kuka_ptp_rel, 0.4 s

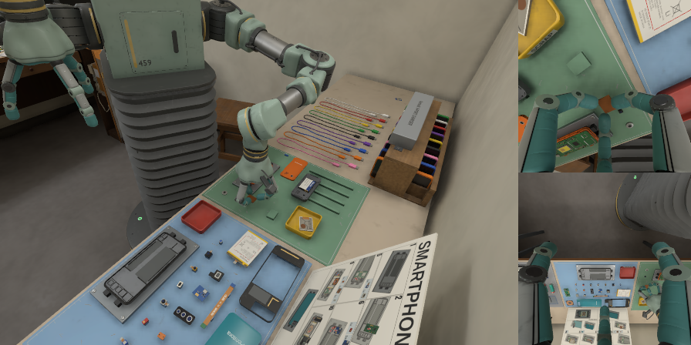R joints 107 48 -74 118 -120 141 110, 390 -230 314, 0 0 -100, 0 100 0, 142, tips 0 -82 147, 71 41 147, -71 41 147. L joints 80 28 -93 95 -130 100 -25, 510 122 31, 0 0 -100, 48 -88 0, 22, tips 0 19 133, 16 -9 133, -17 -10 132. Torso joints 344. Base. Camera 981 -130 584, -66 38 -65, 45 89 6

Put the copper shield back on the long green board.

R: PTP_REL {A1 0.01, A2 -0.02, A3 0.03, A4 0.04, A5 0.01, A6 0.02, A7 0.05}
L: PTP_REL {A1 -0.50, A2 4.16, A3 -0.23, A4 7.57, A5 -1.25, A6 0.26, A7 3.36}
L: GRIP(7.4)
L: SET_middle({middle_x -0.8, middle_y 1.3, middle_z 0.1})
